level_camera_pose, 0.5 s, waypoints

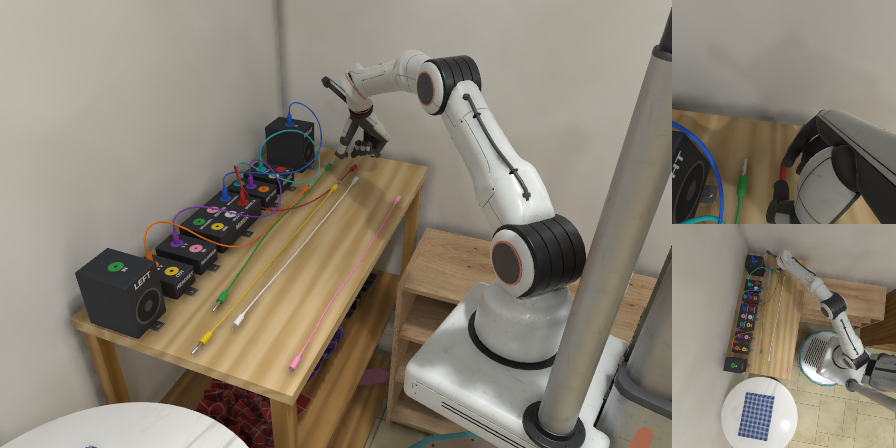R 42 738 1479, -36 93 1, 66 24 71, 10, tips 25 44 154, 25 89 157, 9 62 105, -14 57 93, -30 55 85. Base. Camera 1620, 0 55 84, 100 -1 0
R511684620464593501566524571010t500500500i500500500m500500500r500500500l500500500 B500500500

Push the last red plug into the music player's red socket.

R511685618486595527596506529010r500500499
